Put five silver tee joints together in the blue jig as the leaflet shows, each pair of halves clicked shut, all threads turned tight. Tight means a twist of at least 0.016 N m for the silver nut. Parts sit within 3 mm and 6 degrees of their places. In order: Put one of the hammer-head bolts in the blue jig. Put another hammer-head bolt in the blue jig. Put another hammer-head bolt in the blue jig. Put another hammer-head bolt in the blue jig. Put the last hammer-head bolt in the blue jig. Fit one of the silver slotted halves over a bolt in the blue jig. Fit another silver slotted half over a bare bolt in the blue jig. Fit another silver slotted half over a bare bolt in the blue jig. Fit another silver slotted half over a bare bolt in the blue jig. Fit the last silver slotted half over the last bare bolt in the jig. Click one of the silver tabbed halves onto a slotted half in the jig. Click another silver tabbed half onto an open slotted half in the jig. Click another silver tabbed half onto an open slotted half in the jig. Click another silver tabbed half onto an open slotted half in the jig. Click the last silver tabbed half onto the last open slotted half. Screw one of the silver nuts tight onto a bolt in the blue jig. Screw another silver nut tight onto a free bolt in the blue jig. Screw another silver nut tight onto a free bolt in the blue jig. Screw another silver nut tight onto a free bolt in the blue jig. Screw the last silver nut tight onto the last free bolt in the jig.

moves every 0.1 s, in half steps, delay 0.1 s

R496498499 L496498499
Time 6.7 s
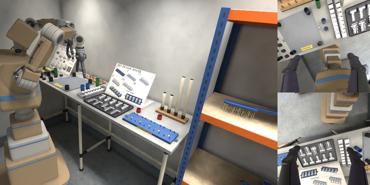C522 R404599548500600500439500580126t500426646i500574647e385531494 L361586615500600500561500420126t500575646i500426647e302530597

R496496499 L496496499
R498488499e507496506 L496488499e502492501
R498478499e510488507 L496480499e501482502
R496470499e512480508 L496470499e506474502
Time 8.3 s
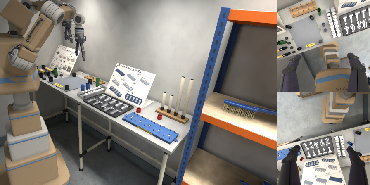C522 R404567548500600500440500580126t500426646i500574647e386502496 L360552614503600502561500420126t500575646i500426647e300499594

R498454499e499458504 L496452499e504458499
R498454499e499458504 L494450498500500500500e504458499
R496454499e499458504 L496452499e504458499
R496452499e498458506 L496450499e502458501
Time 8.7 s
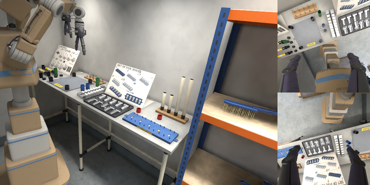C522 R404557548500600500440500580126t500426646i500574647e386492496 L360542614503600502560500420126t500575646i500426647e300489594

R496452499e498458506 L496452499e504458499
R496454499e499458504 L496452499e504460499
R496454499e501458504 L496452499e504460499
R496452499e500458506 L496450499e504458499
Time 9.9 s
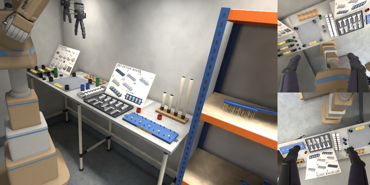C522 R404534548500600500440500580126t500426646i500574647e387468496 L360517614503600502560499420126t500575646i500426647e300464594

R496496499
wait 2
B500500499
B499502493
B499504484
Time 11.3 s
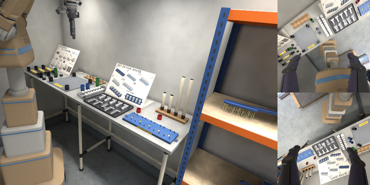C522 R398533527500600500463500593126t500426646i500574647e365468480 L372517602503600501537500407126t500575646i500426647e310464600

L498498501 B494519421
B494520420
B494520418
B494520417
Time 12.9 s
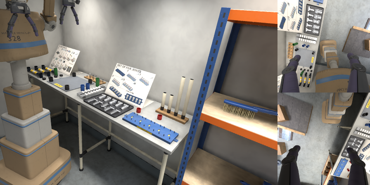C522 R352533485500600500538500593126t500426646i500574647e298468473 L386517557503600498462499407126t500575646i500426647e339464598

hold
hold
L503508511501490502500t500496500i500505500
L505510514501488502500t500488500i500512500e516508494
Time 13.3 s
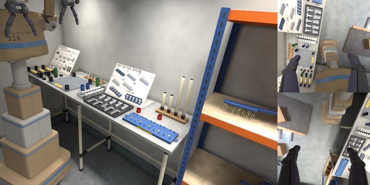C522 R351533485500600500538500592126t500426646i500574647e298468473 L386517556503600498462500407126t500574646i500426647e339464598

L502504509499494502500t500488500i500512500e510508493
L496500505t500490500i500511500
Lt500493500i500511500
Lt500495500i500511500
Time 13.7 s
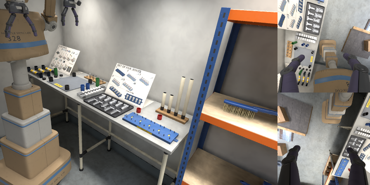C522 R352533485500600500538500592126t500426646i500574647e297468473 L387519558501600499467499406104t500561646i500440647e340465598

L498498501t500495500i500511500
Lt500494500i500511500
Lt500493500i500511500
Lt500492500i500511500
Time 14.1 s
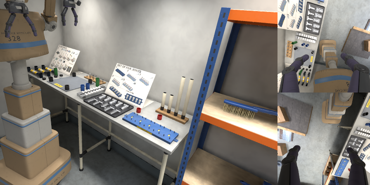C522 R351533485500600500538500592126t500426646i500574647e298468473 L387519558501600499467499406084t500554646i500453647e340465598

L502500507500496500500t500492500i500512500
L511504513498488501500t500492500i500512500
L521512520495478503500t500492500i500512500
L534522528495468505500t500492500i500512500e542506528
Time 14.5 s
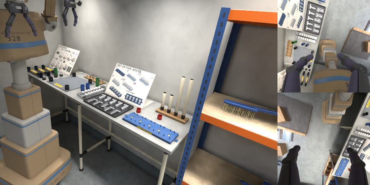C522 R351533485500600500538500592126t500426646i500574647e297468473 L389520559501600498473498404060t500544646i500467647e344465600

L544530537494458507500t500489500i500513500e549508539
L551540547493446509500t500488500i500512500e559514548
L558548553491438510500t500488500i500506500e566522556
L562562561492430512500t500487500i500504500e572532563
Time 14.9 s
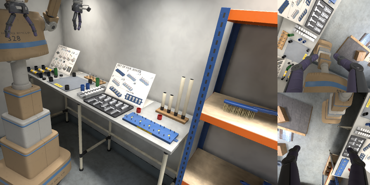C522 R352533485500600500538500592126t500426646i500574647e297468473 L399528567496600492508493401034t500531647i500481647e356468611

L564576570494420515500t500492499i500503499e574542570
L561588579493412517500t500493498i500513496e573552580
L557602586495404519500t500497499i500502499e569564590
L549614594499398520500t500492498i500511496e561574594
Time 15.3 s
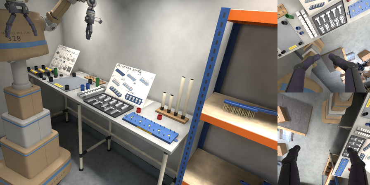C522 R352533485500600500538500592126t500426646i500574647e297468473 L413546582491598483565493425015t500520645i500488645e371479629

L538624602500392523500t500500501i500494502e550584597
L526630609501386525500t500499500i500501500e536592601
L514636616505380526500t500501501i500493502
L497636622508378525500
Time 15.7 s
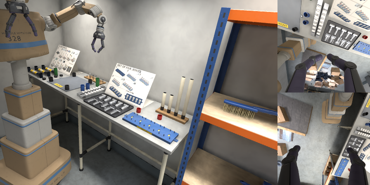C522 R352533485500600500538500592126t500426646i500574647e297468473 L422574605490596475599510498013t500518645i500488645e379498652

L480634625510378525500
L464630629512376524500
L452616628513382522500
L442604627515386521500
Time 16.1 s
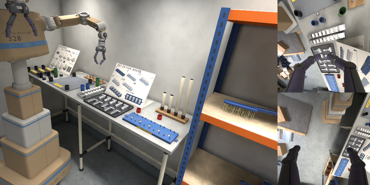C522 R352533486500600500538500592126t500426646i500574647e297468473 L418604632495597475559523577016t500517646i500484646e372518674

L432592624516390517500
L426578618517396513500
L421564613518402511500
L422550603518414511500
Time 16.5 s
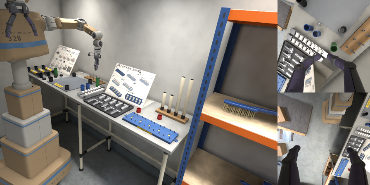C522 R352533485500600500538500592126t500426646i500574647e297468473 L403624660500599484481516597016t500517646i500484646e356529688

L427538592516424509500
L432528579517434505500
L444518561514450502500
L454510545512462501500
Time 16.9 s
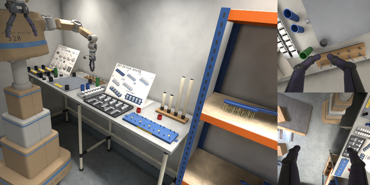C522 R352533485500600500538500592126t500426646i500574647e298468473 L389632679500600496433504574016t500517646i500484646e343533695

L469504529508474502500
L484500514504488501500
hold
hold
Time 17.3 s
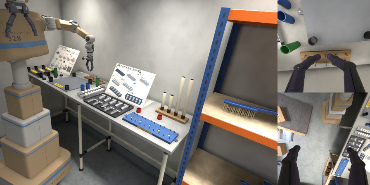C522 R352533485500600500538500592126t500426646i500574647e298468473 L383634685500600500422500562016t500517646i500484646e340534696

L499496498500500500500
hold
L492500506
L485510523e499494502
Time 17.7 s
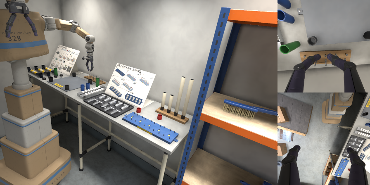C522 R352533485500600500538500592126t500426646i500574647e298468473 L383634686500600500422500562016t500517646i500484646e340534696

L479522544e498490501
L479532563e504490499
L480534580e513492497
L481532592501502498500e522496494
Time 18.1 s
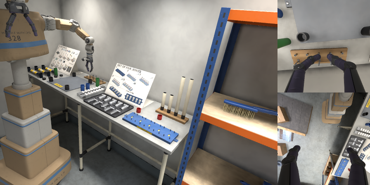C522 R352533485500600500538500592126t500426646i500574647e298468473 L380641699499600500422500563016t500517646i500484646e341532696

L482522595e523500492
L479508592501504498500e519504493
L477502577e514508494
L482506549502498499500e514510494
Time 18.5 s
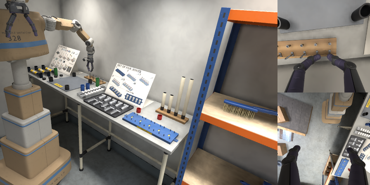C522 R352533485500600500538500592126t500426646i500574647e298468473 L376644718500600499423500564016t500517646i500484646e345533694

L488514522502494499500
L492516506
L496512499
L496504499500500500500
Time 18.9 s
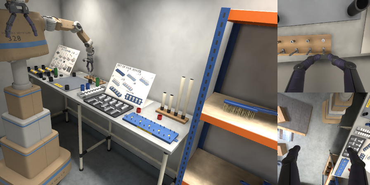C522 R352533485500600500538500592126t500426646i500574647e298468473 L374648721500600500422500562016t500517646i500484646e347535693

hold
hold
hold
hold
L499494498
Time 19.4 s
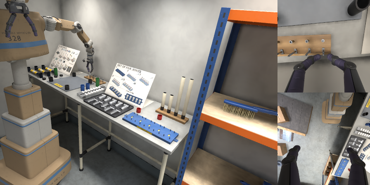C522 R352533485500600500538500592126t500426646i500574647e298468473 L374648721500600500422500562016t500517646i500484646e348535693

L499492496
hold
hold
L498506499
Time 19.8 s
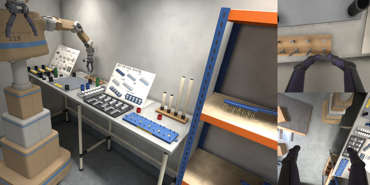C522 R352533485500600500538500592126t500426646i500574647e298468473 L375648721500600500422500562016t500517646i500484646e347535693

L498516501
L498520501
L496520499
L497514497
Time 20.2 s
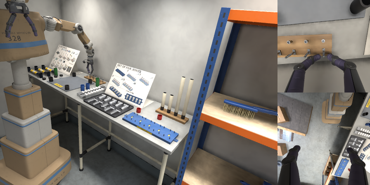C522 R352533485500600500538500592126t500426646i500574647e298468473 L375653721500600499422500562016t500517646i500484646e351538691

L497508497
hold
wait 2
Lt500496500i500504500
L498496501
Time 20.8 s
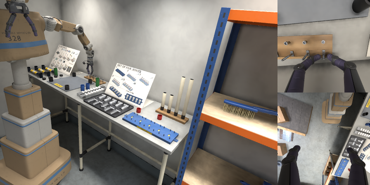C522 R352533485500600500538500592126t500426646i500574647e298468473 L375654721500600500422500562016t500517646i500484646e352539690

Lt500496500
Lt500496500i500504500
Lt500496500i500504500
Lt500496500
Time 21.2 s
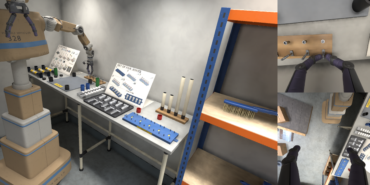C522 R352533485500600500538500592126t500426646i500574647e298468473 L375654721500600500422500562006t500512646i500489646e352540690

Lt500496500i500504500
Lt500499499i500503499
Lt500496498i500508497
Lt500494497i500511495
